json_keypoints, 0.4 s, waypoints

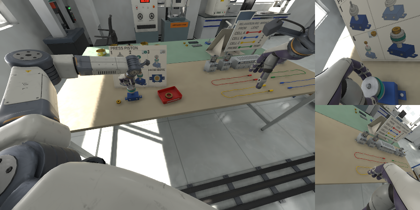R 593 -196 1138, 0 0 -100, 100 0 0, 96, tips 15 -12 123, 21 106 124, 4 106 125, -13 107 122, -28 104 102. L 570 400 929, 1 1 -100, -42 -91 -1, 43, tips 15 -18 124, 24 -76 126, 7 -76 125, -10 -43 56, -22 -42 51. Head 22 49. Camera 122 29 1373, 61 25 -75, 37 -93 0
{"right": {"points": [592.8, -195.8, 1258.0, 534.9, -195.8, 1138.0, 650.9, -195.7, 1138.0], "thumb": [14.9, -12.0, 123.1], "index": [21.1, 105.6, 124.2], "middle": [4.0, 106.3, 125.3], "ring": [-12.5, 106.7, 121.6], "little": [-28.1, 104.4, 102.2]}, "left": {"points": [569.0, 399.8, 1048.6, 556.3, 371.7, 928.4, 583.1, 429.2, 928.9], "thumb": [15.1, -17.8, 124.2], "index": [23.7, -76.0, 125.5], "middle": [6.6, -76.5, 125.2], "ring": [-10.4, -43.1, 55.8], "little": [-21.9, -41.7, 51.2]}, "head": [0.383, 0.852]}

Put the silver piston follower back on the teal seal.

{"right": {"points": [593.2, -195.6, 1257.8, 535.2, -195.6, 1137.8, 651.2, -195.7, 1137.8]}, "left": {"points": [569.2, 400.0, 1047.8, 553.0, 364.8, 927.6, 586.3, 436.3, 928.0], "thumb": [15.2, -9.7, 124.3], "index": [24.0, -83.9, 125.5], "middle": [6.6, -84.1, 125.3], "ring": [-9.9, -41.1, 58.3], "little": [-21.9, -41.2, 53.2]}}
